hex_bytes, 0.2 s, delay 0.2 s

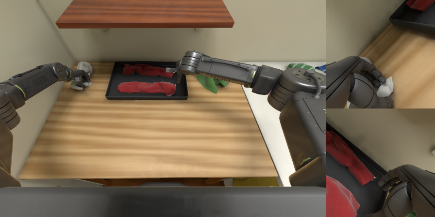R 75 490 508, -8 99 10, 0 -10 100, 54, tips 12 6 105, 18 73 105, 3 72 105, -11 73 102, -24 75 92. L -424 572 529, 0 100 1, -10 1 -100, 26, tips 12 -20 105, 18 -59 105, 4 -59 105, -11 -59 102, -23 -60 92. Base. Head 0 57. Camera 1436, 0 84 54, 100 0 0

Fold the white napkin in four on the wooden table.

80080080080080080052B800800800800800800800800800800800800800800800800800800800800800AD48008008008008008008008008008007FD80C800800800800800800800800
